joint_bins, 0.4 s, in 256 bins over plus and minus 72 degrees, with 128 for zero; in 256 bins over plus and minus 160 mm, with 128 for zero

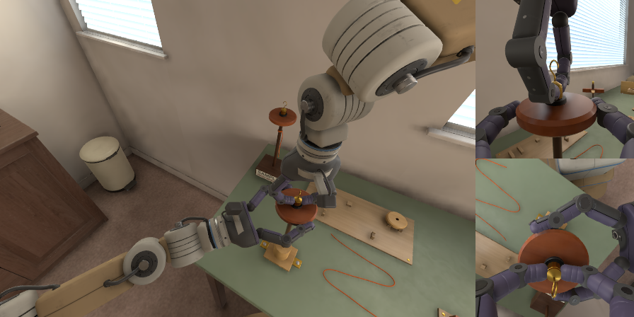R joints 122 25 -107 127 -70 20 113, 306 -182 277, 0 0 -100, 22 98 0, 9, tips 0 -14 130, 0 12 131. L joints 35 9 -75 89 -7 15 125, 308 -184 263, 7 -99 14, -100 -8 0, 76, tips 0 48 146, 0 -44 146. Torso joints 524. Base. Head -12 46. Camera 98 -18 654, 68 -14 -72, -21 -98 0

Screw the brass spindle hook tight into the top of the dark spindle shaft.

127 129 130 128 126 128 153 0 128 128 128 128 128 128 128 128 128 128 128 128 128 123 128 128 128 128 128 128 128 128 128 128 128 128
